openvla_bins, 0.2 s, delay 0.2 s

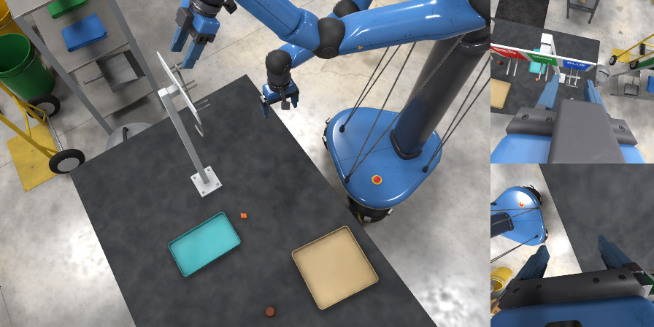R 115 -184 1369, 9 46 88, -93 36 -10, 94. L -147 -255 965, -45 63 63, -51 -76 40, 50. Camera 2155, -10 -41 -90

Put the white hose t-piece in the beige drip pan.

128 128 128 128 128 128 255 123 134 135 128 130 129 119
